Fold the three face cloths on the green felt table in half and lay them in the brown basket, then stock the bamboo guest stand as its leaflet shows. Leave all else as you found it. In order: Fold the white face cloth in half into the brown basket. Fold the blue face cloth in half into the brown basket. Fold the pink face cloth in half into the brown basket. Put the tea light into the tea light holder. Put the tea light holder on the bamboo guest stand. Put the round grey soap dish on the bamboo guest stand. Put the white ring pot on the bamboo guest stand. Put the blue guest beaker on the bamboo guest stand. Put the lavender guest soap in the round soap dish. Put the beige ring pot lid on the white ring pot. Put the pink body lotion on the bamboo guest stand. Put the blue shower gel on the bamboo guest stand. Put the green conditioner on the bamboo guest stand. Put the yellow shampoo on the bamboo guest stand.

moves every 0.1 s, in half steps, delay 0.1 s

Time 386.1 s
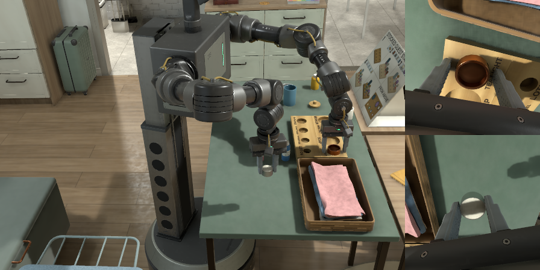C533 R538731543500600500401500486037e497639504 L609759604500600500400500506066e589666657

L500482502
L498470502
L498464502
L500460502
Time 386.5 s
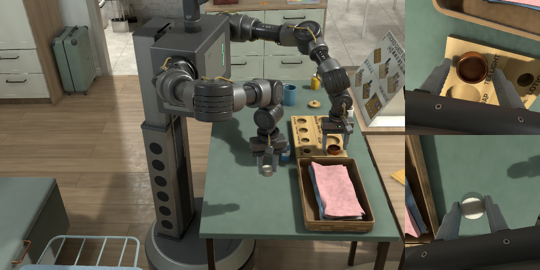C533 R538731543500600500401500486037e497639504 L609755604500600500400500506066e589664658

L501462504
L500468512
L501472520
L499476536
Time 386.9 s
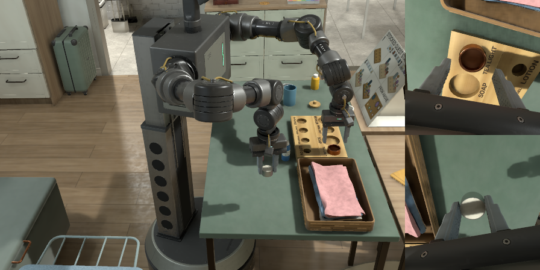C533 R538731543500600500401500486037e497639504 L609748606500600500400500506066e590659660

L499476553500500500503
L498474569
L497476579500500500505e530470583
L497476591e527468591
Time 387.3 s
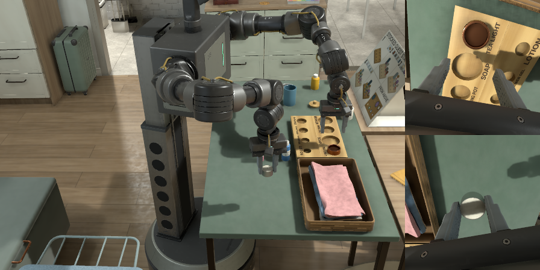C533 R538731543500600500401500486037e497639504 L609743617500600500400500506071e595654671

L496478600e522464596
L493478608e519470606
L493480610500500502504e513474609
L494482614
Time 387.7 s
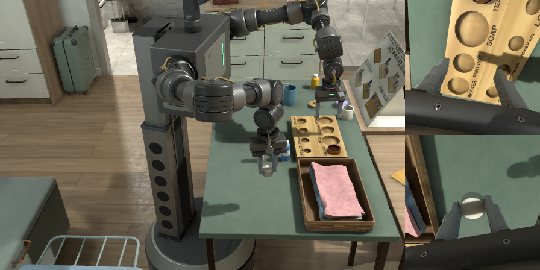C533 R538731543500600500401500486037e497639504 L608738637501600500400501506076e600647691

L492486614
L491486612
L489490611502500500505
L490492604
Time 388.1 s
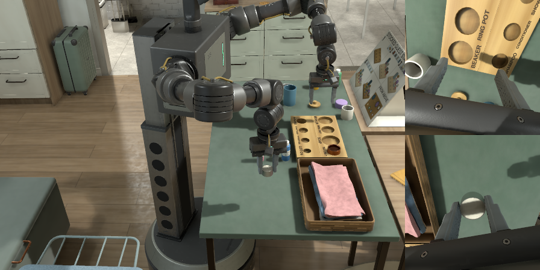C533 R538731544500600500401500486037e497639504 L607735660500600500400500506080e601645714

L488496599e481494594
L485498593500500502500e476494590
L482498591500500502505
L477500594
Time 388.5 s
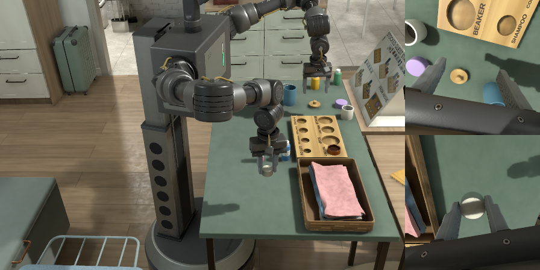C533 R538731544500600500401500486037e497639504 L604735680500600500400500506085e597644734

L473502599
L470504603
L466504602500500500505
L464504602
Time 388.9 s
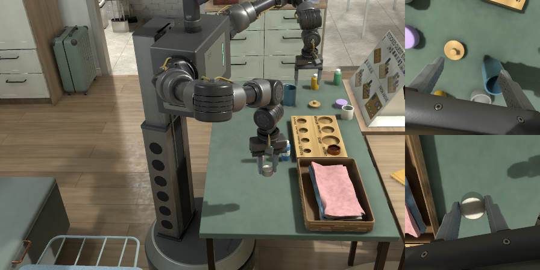C533 R538731544500600500401500486037e497639504 L599735700500600500400500506090e590646754

L463506598
L465506594
L466508588502500500504
L470508577e436526563
